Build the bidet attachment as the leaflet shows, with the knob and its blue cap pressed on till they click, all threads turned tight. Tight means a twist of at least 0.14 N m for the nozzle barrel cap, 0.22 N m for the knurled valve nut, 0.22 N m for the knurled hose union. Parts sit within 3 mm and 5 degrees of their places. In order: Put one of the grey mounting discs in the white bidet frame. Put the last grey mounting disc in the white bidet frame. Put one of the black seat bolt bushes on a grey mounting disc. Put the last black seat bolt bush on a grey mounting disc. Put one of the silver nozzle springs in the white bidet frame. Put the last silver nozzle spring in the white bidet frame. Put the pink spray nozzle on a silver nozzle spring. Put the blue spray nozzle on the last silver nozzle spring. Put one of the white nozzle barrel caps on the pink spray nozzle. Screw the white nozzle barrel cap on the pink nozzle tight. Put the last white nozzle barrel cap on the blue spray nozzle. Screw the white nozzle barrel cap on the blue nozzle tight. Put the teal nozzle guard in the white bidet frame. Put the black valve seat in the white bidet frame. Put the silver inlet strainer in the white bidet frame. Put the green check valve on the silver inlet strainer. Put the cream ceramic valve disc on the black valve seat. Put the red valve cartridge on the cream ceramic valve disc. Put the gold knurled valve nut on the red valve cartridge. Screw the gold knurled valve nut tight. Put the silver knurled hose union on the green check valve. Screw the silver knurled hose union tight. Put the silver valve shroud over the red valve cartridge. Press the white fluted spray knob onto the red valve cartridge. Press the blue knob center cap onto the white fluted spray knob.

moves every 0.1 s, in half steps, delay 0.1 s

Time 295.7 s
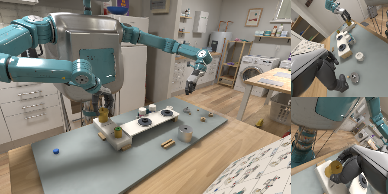C523 R458585406500600502549498587044t515516625i524575625m506574625e382527361 L565579452499600498556502583023t516480607i517427607m506456574e542524529

R500504500500570500500
R500502500500580500500
R500504500500584500500
R500504500500588500500
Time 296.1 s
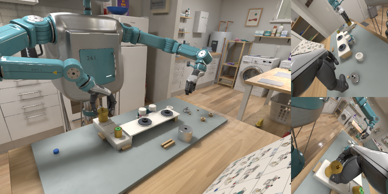C523 R458585406501600501586499552043t515516625i524575625m506574625e374527362 L565579452499600498556502583023t516480607i517427607m506456574e542524529

R500504500500592500500
R501504501500596500500
R501502501500596497500
R500502500500596497500
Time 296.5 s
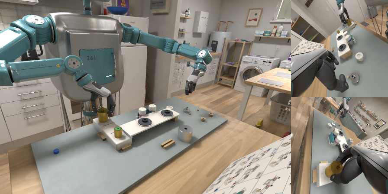C523 R458585406501600500599499486043t514516625i524574625m506574625e373535365 L565579452499600498556502583023t516480607i517427607m506456574e542524529

R501502499500594500500
R503502500500574500500
R501502501497546500500
R501502501499532501500
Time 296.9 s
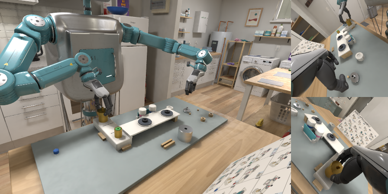C523 R458585406502600500577499436044t514516625i524574625m506574625e385550372 L565579452499600498556502583023t516480607i517427607m506456574e542524529

R501502501500528500500t504511499e531516515
R501502501500526500500
R503502503500526500500e541488496
R504502504500528500500e571430464
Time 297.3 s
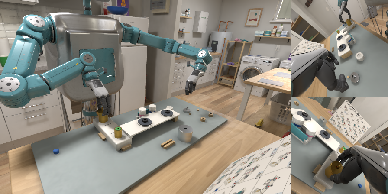C523 R458585406501600499561499421044t514516625i524574625m506574625e392554375 L565579452499600498556502583023t516480607i517427607m506456574e542524529

R503502503501536501500e603380453
R500502500501550501500e614372473
R499502499499558501500e603396500
R499502499499560501500e583426517
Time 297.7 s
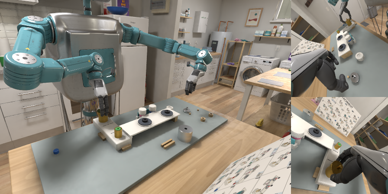C523 R458585406501600499532499405044t515516625i524574625m506575625e411534368 L565579452499600498556502583023t516480607i517427607m506456574e542524529

R501502499501560501500e565450524
R501502499501548501500e542470518
hold
R500502500500506500500
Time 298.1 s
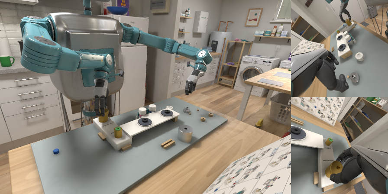C523 R458585406500600498496498400044t516516625i524574625m506575625e424522371 L565580452499600498556502583023t516480607i517427607m506456574e542524529

hold
hold
Rt501506500i500498500m500497500e504492501
Rt499500500i500499500m500499500
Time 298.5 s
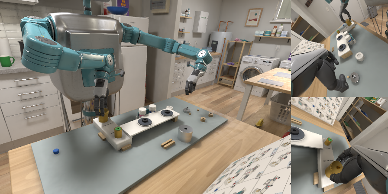C523 R458585406501600498495498400044t516516625i524574625m506575625e425522372 L565579452499600498556502583023t516480607i517427607m506456574e542524529

R503504500500498500500t500499500i500501500m500501500
R503504500500492500500t500499500i500502500m500502500
R500502500500474500500t500498500i500503500m500503500e496480493
R500500500500452500500t500497500i500503500m500503500
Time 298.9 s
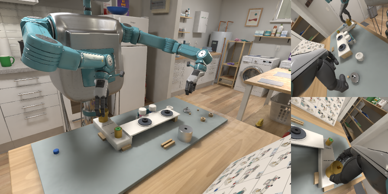C523 R458585406501600498500498400047t516514625i524576625m506577625e425520372 L565579452499600498556502583023t516480607i517427607m506456574e542524529

R500500500500424500500t500495500i500504500m500504500
R500500500501404501500t500498500e450440465
R500500500501396501500
R501500501501394499500t500502500i500501500e397464457
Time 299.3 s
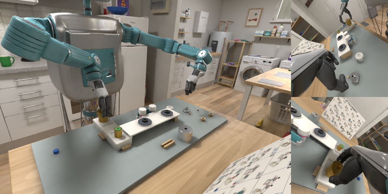C523 R458586406501600499548499412055t515510625i524580625m506580626e419511367 L565579452499600498556502583023t516480607i517427607m506456574e542524529

R500500503501394499500i500501500e363500457
R499500499500394500500e352516468
R500500497500394500500
R501500499501398499500
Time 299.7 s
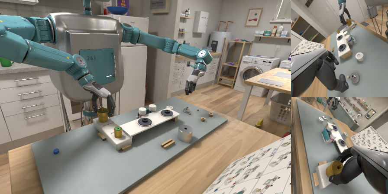C523 R458586406500600499599500483054t516512625i524581625m506581626e394508359 L565579452499600498556502583023t516480607i517427607m506456574e542524529

R503498500503424497500
R503496500504454499500
R501498499503466500500
R501500499500468500500
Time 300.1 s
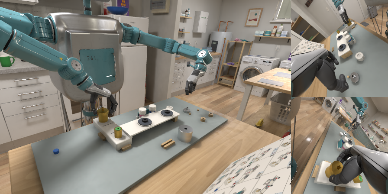C523 R458586407501600501594498533054t516512625i524581625m506581626e388498359 L565579452499600498556502583023t516480607i517427607m506456574e542524529

R500500500500468500500e534458512
R499500499500468503500e531468512
R499502499500472503500e521482507
R501500499500476500500e517490506
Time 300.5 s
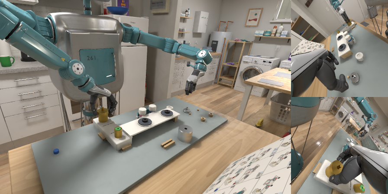C523 R458586406501600501585499553054t516512625i524581625m506581626e395489361 L565579452499600498556502583023t516480607i517427607m506456574e542523529

R501500499499478499500e507498502
R501500501499478499500e496508496
R500502503500478500500
R500500500501480501500
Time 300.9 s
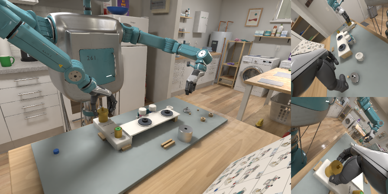C523 R458586406501600501573499568054t516512625i524581625m506581626e396489361 L565579452499600498556502583023t516480607i517427607m506456574e542523529

R499500499500480500500t499500499
R499500501500478500500
R500500500500478500500
R500500500500480500500
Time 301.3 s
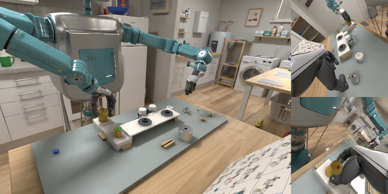C523 R458586406500600501563499577054t515512624i524581625m506581626e392498359 L565579452499600498556502583023t516480607i517427607m506456574e542524529

R500500500500466500500
R500502500500434500500e530536502
R500502500500406500500
R501500501500394500500e579526515
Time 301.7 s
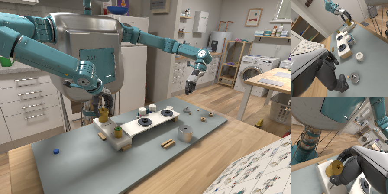C523 R458586406500600501537499593054t515512624i524581625m506581626e394504359 L565579452499600498556502583023t516480607i517427607m506456574e542523529

R500500500500394500500
R500500500500394500500e590506530
R500502500499394501500
R500502500497394500500e587496541
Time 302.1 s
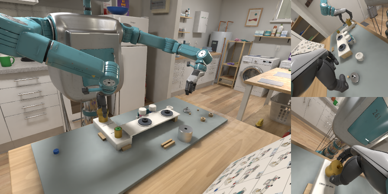C523 R458586406499600502451498587054t515512624i524581625m506581626e411509363 L565579452499600498556502583023t516480607i517427607m506456574e542524529

R500502500497394500500
R500500497497392500500e566490542
R500500497497402500500
R501500499497426500500
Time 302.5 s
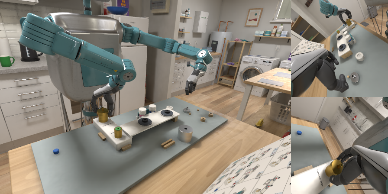C523 R458586406499600501406498535054t515512624i524581625m506581626e427508372 L565579452499600498556502583023t516480607i517427607m506456574e542523529

R501502499500454500500e522490517
R500502500500478500500
R500500500
hold
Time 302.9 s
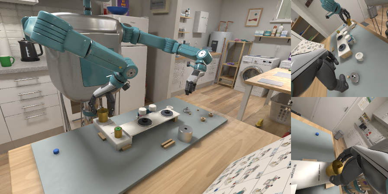C523 R458586406498600500400498496054t515512624i524581625m506581626e433506376 L565579452499600498556502583023t516480607i517427607m506456574e542524529

hold
Rt500505500i500496500m500495500
Ri500495500
Rt500505500i500495500m500495500
Rt500504500i500495500m500498500
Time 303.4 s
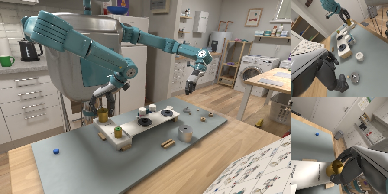C523 R458586406498600500400498496047t515516624i524578625m506577626e433506376 L565579452499600498556502583023t516480607i517427607m506456574e542524529

Rt501500500i500499500
Rt501504500i500498500m500497499
Rt501508499i499496499m500495498
Rt501511499i499495499
R500500500500504500500m500495499
R500500500500518500500i500494499m500494499
R500500500500536500500
R500500500500558500500
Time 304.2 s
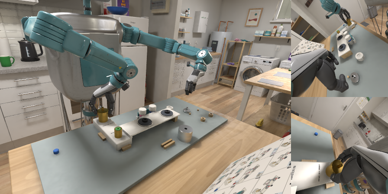C523 R458586406498600500400498502044t515517624i524576625m506576625e432507375 L565579452499600498556502583023t516480607i517427607m506456574e542524529

R501500499500576500500e462506473
R501500499500590500500
R501500499500596500500e438504462
R500500500500600500500
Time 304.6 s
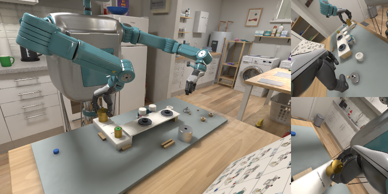C523 R458586406499600500411499545044t515517624i524576625m506576625e424509370 L565579452499600498556502583023t516480607i517427607m506456574e542524529

R500500500501600499500e420498463
R499500499501600499500
R499500499500600500500e411492472
R500502500500600500500
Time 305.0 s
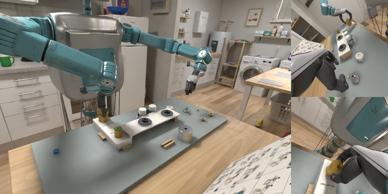C523 R458586406500600501475499597044t515517624i524576625m506576625e408509362 L565579452499600498556502583023t516480607i517427607m506456574e542523529

R501500499501598499500e424476485
R500500497501592499500
R499502499500584500500e469448500
R500500500500562500500
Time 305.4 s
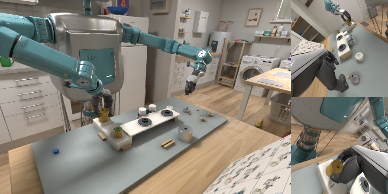C523 R458586406500600501546499589043t515517624i524576625m506575625e392504359 L565579452499600498556502583023t516480607i517427607m506456574e542524529

R500500500501540499500
R501502499499530499500e525452512
R499500501500526500500
R499500504501526501500e489506497
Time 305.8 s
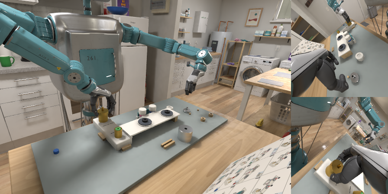C523 R458586406501600500575499567043t516517624i524576625m506575625e394492360 L565579452499600498556502583023t516480607i517427607m506456574e542524529

R500500503501528501500
R500500500500530500500
R499502501500550500500
R499502501500576500500
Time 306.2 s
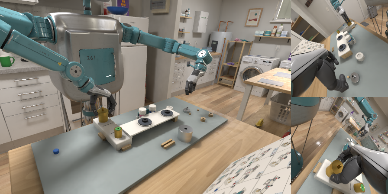C523 R458586406501600501586499550044t514516624i524575625m506575625e387499359 L565579452499600498556502583023t516480607i517427607m506456574e542523529

R499502499499592499500t503512498i499497500m500496499e476590504
R500500497499600499500
R501500499499602499500
R500502500499602499500e580568517
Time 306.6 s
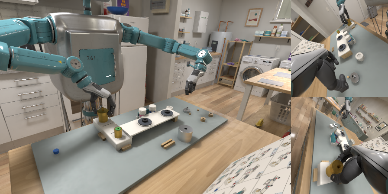C523 R458586406501600500599499489044t514517624i524576625m506575625e382518359 L565579452499600498556502583023t516480607i517427607m506456574e542524529

R500500500500602500500e601558524
R500500500500602500500e606558537
R501502501499598501500e600550543
R501502501499592501500e613490536
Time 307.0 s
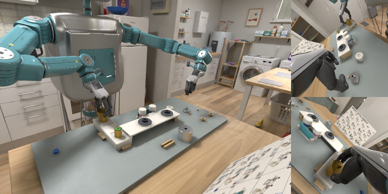C523 R458586406502600500565499424044t515517624i524576625m506575625e401531364 L565579452499600498556502583023t516480607i517427607m506456574e542524529

R501500501499586501500e616438530
R500500500497574503500e592438528
R500500500499556504500e556462523
R500498500500530503500
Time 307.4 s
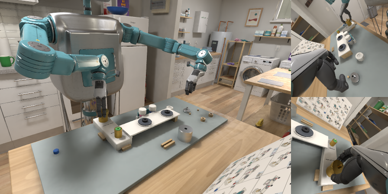C523 R458586406502600499508498400044t514517624i524576625m506576625e422524371 L565579452499600498556502583023t516480607i517427607m506456574e542523529

hold
R500500500
hold
Rt502506500i500497500m500497500
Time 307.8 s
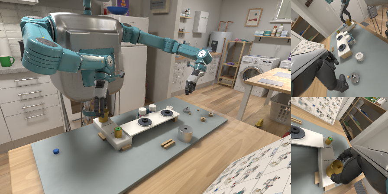C523 R458586406501600498495498400044t514517624i524576625m506576625e425523372 L565579452499600498556502583023t516480607i517427607m506456574e542523529

Rt500501500i500499500m500499500e506488500
R500500500500498500500t500499500i500501500m500501500
R500500500500496500500t500499500i500502500m500502500e507478499
R500500500500488500500t500498500i500502500m500502500e504474496
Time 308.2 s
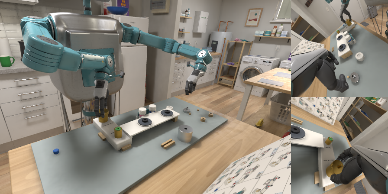C523 R458586406501600498495498400046t514516624i524577625m506577626e426521372 L565579452499600498556502583023t516480607i517427607m506456574e542524529

R500500500499468501500t500498500i500503500m500503500
R499500499499444501500t500497500i500503500m500503500
R499500499501418501500t501498500
R500500500501402501500
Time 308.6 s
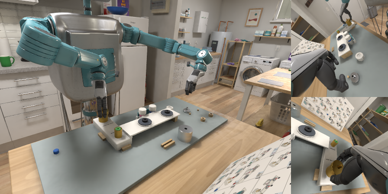C523 R458586406501600498519498402051t514514624i524580625m506580626e425515370 L565579452499600498556502583023t516480607i517427607m506456574e542524529

R500500500500396500500m500501500
R500500500501394499500e383476454
R499500501503394500500e352506457
R497500500501394501500e355512471
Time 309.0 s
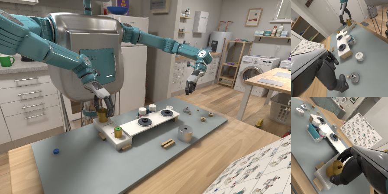C523 R458587406501600499582499442053t515513624i524581625m506581625e407507362 L565579452499600498556502583023t516480607i517427607m506456574e542524529

R500500497500392500500e390492487
R501498499501402499500
R503498497503430497500
R503498497503452497500
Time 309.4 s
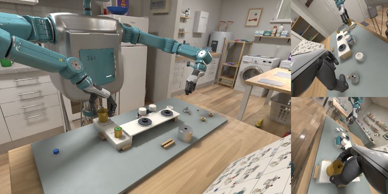C523 R457587406500600499599500517053t515513624i524581625m506581625e386504358 L565579452499600498556502583023t516480607i517427607m506456574e542524529

R501500499503460500500
R500500500501462501500
R500500500499462501500e545452515
R501500499499468501500e530476510
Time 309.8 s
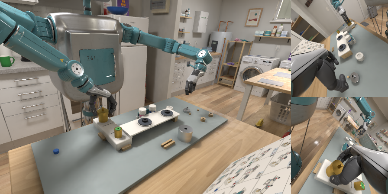C523 R457586406501600501586499552053t515513624i524581625m506581625e392492360 L565579452499600498556502583023t516480607i517427607m506456574e542524529

R503500497500476500500e515492504
R501500499500480500500
R500500503500478500500e487526493
R499500501500478500500
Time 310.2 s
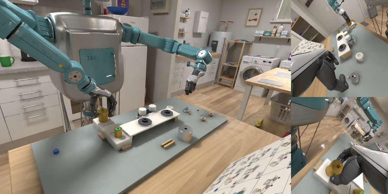C523 R458586406501600500575499566053t515513624i524581625m506581625e396489361 L565579452499600498556502583023t516480607i517427607m506456574e542523529

R497500500500478500500
R499500499500478500500
R500500500500478500500
R501500501500480500500
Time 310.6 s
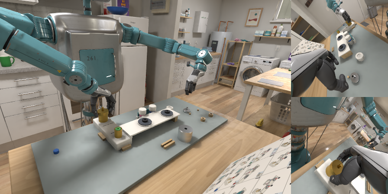C523 R458586406501600501564499577053t515513624i524581625m506581625e391498359 L565579452499600498556502583023t516480607i517427607m506456574e542524529

R500500500500472500500
R500502500500440500500e523534500
R500502500500410500500
R501500501501396501500e578530514
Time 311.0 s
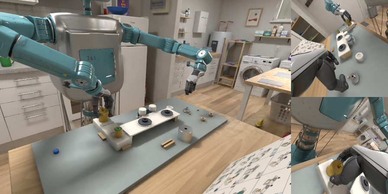C523 R457587406501600501540499591053t515513624i524581625m506581625e393504359 L565579452499600498556502583023t516480607i517427607m506456574e542524529

R501500501501394501500
R501500501500392500500e593508530
R500500500497392500500
R500500500497394500500e586496539
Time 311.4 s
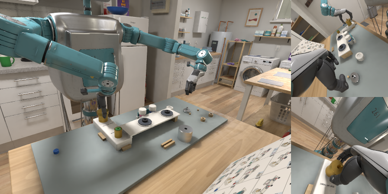C523 R458586406500600502463498593053t515513624i524581625m506581625e410509363 L565579452499600498556502583023t516480607i517427607m506456574e542524529

R500502500497394500500
R501500499497394500500e569490542
R501500499497400500500
R500500500497420500500
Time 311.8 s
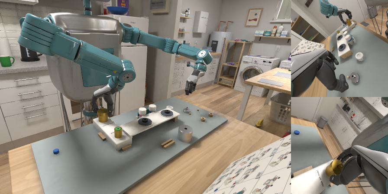C523 R458586406499600501405498530053t515513624i524581625m506581625e427509371 L565579452499600498556502583023t516480607i517427607m506456574e542524529

R499500499497446500500e525488520
R500500497500474500500
hold
R500502500
